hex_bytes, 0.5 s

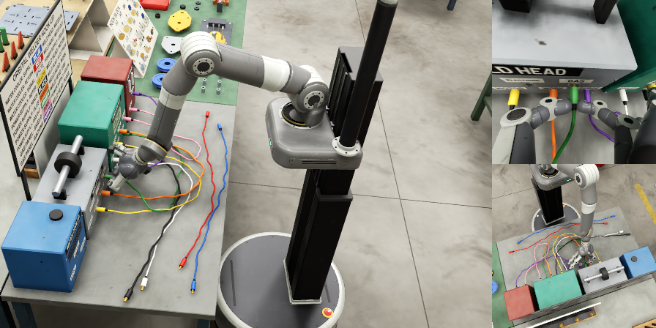R -347 1407 1418, -60 78 20, 14 -14 98, 7, tips 0 -16 158, 30 124 157, 0 15 160, -30 121 160. Base. Camera 1490, 6 67 74, 100 -9 0

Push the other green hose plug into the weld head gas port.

79E8117D382C8347CEEA88007378698007FD80580092389F80080080C800800800
